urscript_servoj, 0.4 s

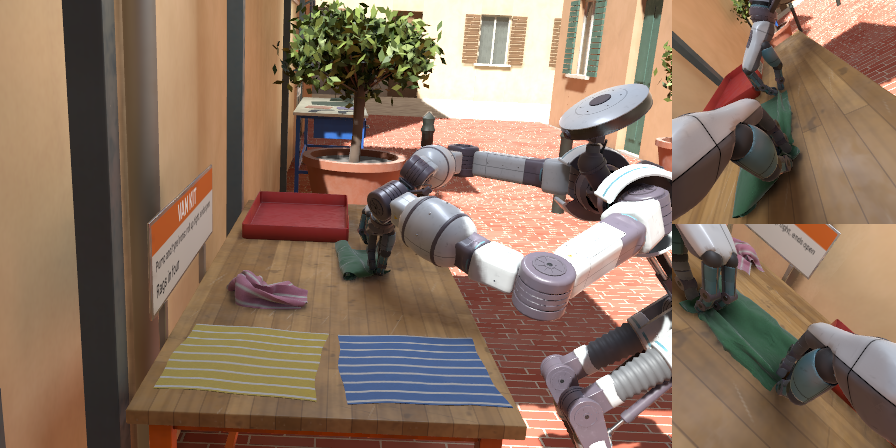R joints 125 48 -87 116 58 -70 57, 763 -102 875, 4 0 -100, 97 26 4, 3, tips 21 46 153, 30 70 154, 6 70 154. L joints 108 46 -63 97 99 -72 -33, 765 123 871, 2 -3 -100, -18 98 -3, 6, tips 21 -46 153, 30 -73 154, 6 -73 154. Torso joints 271. Base. Camera 881 1900 1459, 0 -97 -26, -100 -2 4
servoj([2.1855, 0.8434, -1.5105, 2.0178, 1.0094, -1.2212, 1.0003]) # right
rq_move(248) # right
set_thumb([0.021, 0.046, 0.153]) # right
set_index([0.030, 0.070, 0.154]) # right
set_middle([0.006, 0.070, 0.154]) # right
servoj([1.8873, 0.8075, -1.0955, 1.7015, 1.7316, -1.2522, -0.5844]) # left
rq_move(242) # left
set_thumb([0.021, -0.046, 0.153]) # left
set_index([0.030, -0.073, 0.154]) # left
set_middle([0.006, -0.073, 0.154]) # left
set_torso([0.271])
set_base([0.000, 0.000, 0.0000])

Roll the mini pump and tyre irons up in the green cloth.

servoj([2.1871, 0.8486, -1.5076, 2.0273, 1.0129, -1.2260, 1.0014]) # right
rq_move(224) # right
set_thumb([0.021, 0.040, 0.153]) # right
set_index([0.030, 0.076, 0.155]) # right
set_middle([0.006, 0.077, 0.154]) # right
servoj([1.8763, 0.8360, -1.0825, 1.7063, 1.7462, -1.2623, -0.6084]) # left
rq_move(204) # left
set_thumb([0.021, -0.034, 0.154]) # left
set_index([0.030, -0.081, 0.155]) # left
set_middle([0.006, -0.079, 0.155]) # left
set_base([0.000, 0.000, 0.0001])
